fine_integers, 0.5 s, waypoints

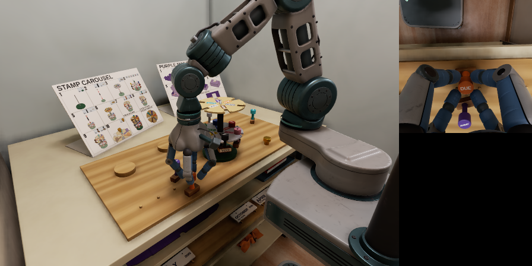R 347 257 79, 0 0 -100, 68 73 0, 29, tips 0 -24 157, 24 0 158, 0 24 157, -24 0 157. Base. Camera -85 543 452, 73 -53 -43, -60 -80 -2
34725,25715,7908,11519,29204,-25,2924,0,-2380,15745,2440,0,15752,0,2444,15728,-2385,0,15737,0,0,0

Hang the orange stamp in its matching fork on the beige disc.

34699,25735,7976,11517,29204,-22,642,0,-1332,15411,1042,0,15269,0,1096,15247,-1019,0,15248,3,1,2
